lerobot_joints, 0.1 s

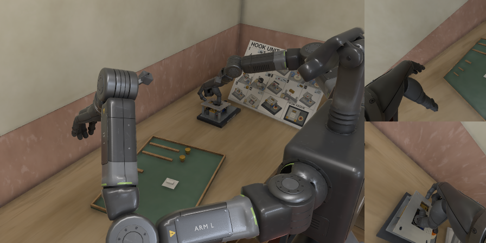R joints 104 51 -116 76 84 -42 27, 622 -356 69, -1 -1 -100, 100 7 -1, 21, tips 18 21 108, 18 70 108, 6 45 62, -10 43 56, -22 42 51. L joints 88 57 -41 101 71 -105 33, 480 332 326, 0 0 -100, -100 0 0, 96, tips 15 12 123, 21 -106 124, 4 -106 125, -13 -107 122, -28 -104 102. Torso joints 288. Base. Camera -126 750 845, 53 -65 -55, -78 -63 -1
{"right_j1.pos": 103.8, "right_j2.pos": 50.9, "right_j3.pos": -116.1, "right_j4.pos": 76.0, "right_j5.pos": 84.3, "right_j6.pos": -41.6, "right_j7.pos": 27.2, "right_grip.pos": 22, "right_thumb_x.pos": 18.2, "right_thumb_y.pos": 21.2, "right_thumb_z.pos": 107.5, "right_index_x.pos": 18.1, "right_index_y.pos": 69.7, "right_index_z.pos": 108.4, "right_middle_x.pos": 6.2, "right_middle_y.pos": 44.9, "right_middle_z.pos": 62.5, "right_ring_x.pos": -10.5, "right_ring_y.pos": 42.9, "right_ring_z.pos": 56.3, "right_little_x.pos": -22.0, "right_little_y.pos": 41.7, "right_little_z.pos": 51.1, "left_j1.pos": 88.3, "left_j2.pos": 57.0, "left_j3.pos": -41.5, "left_j4.pos": 101.5, "left_j5.pos": 71.1, "left_j6.pos": -105.3, "left_j7.pos": 32.7, "left_grip.pos": 100, "left_thumb_x.pos": 15.1, "left_thumb_y.pos": 12.0, "left_thumb_z.pos": 123.1, "left_index_x.pos": 21.1, "left_index_y.pos": -105.7, "left_index_z.pos": 124.2, "left_middle_x.pos": 4.0, "left_middle_y.pos": -106.2, "left_middle_z.pos": 125.3, "left_ring_x.pos": -12.5, "left_ring_y.pos": -106.9, "left_ring_z.pos": 121.5, "left_little_x.pos": -28.1, "left_little_y.pos": -104.4, "left_little_z.pos": 102.2, "t1.pos": 287.6, "forward.pos": 0.0, "left.pos": 0.0, "turn_left.pos": 0.0}

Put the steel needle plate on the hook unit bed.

{"right_j1.pos": 105.4, "right_j2.pos": 50.0, "right_j3.pos": -117.9, "right_j4.pos": 78.2, "right_j5.pos": 77.8, "right_j6.pos": -43.0, "right_j7.pos": 31.6, "right_grip.pos": 6, "right_thumb_x.pos": 17.4, "right_thumb_y.pos": 38.2, "right_thumb_z.pos": 100.6, "right_index_x.pos": 20.0, "right_index_y.pos": 54.9, "right_index_z.pos": 101.9, "right_middle_x.pos": 6.2, "right_middle_y.pos": 44.9, "right_middle_z.pos": 62.4, "right_ring_x.pos": -10.7, "right_ring_y.pos": 43.1, "right_ring_z.pos": 56.2, "right_little_x.pos": -21.3, "right_little_y.pos": 41.9, "right_little_z.pos": 51.8, "left_j1.pos": 88.3, "left_j2.pos": 57.0, "left_j3.pos": -41.5, "left_j4.pos": 101.5, "left_j5.pos": 71.1, "left_j6.pos": -105.2, "left_j7.pos": 32.7, "left_grip.pos": 100, "left_thumb_x.pos": 15.1, "left_thumb_y.pos": 12.0, "left_thumb_z.pos": 123.1, "left_index_x.pos": 21.1, "left_index_y.pos": -105.7, "left_index_z.pos": 124.2, "left_middle_x.pos": 4.0, "left_middle_y.pos": -106.2, "left_middle_z.pos": 125.3, "left_ring_x.pos": -12.5, "left_ring_y.pos": -106.9, "left_ring_z.pos": 121.5, "left_little_x.pos": -28.1, "left_little_y.pos": -104.4, "left_little_z.pos": 102.2, "t1.pos": 287.7, "forward.pos": 0.0, "left.pos": 0.0, "turn_left.pos": 0.0}
